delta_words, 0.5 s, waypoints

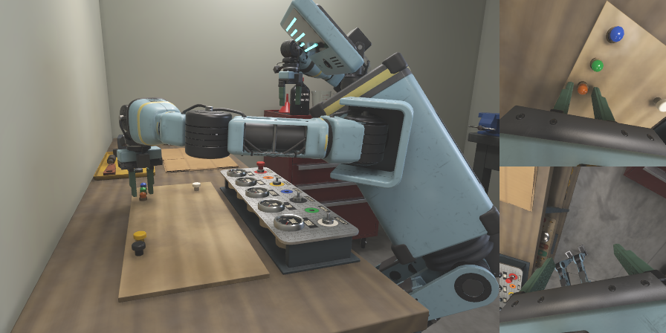R 166 76 1424, 0 100 0, 62 0 78, 110. L -305 296 930, 0 100 1, 85 0 52, 35. Base. Camera 1152, 0 24 97, 100 0 0

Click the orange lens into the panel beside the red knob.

R right 0 L down 5 near 1 close 35 B500500500
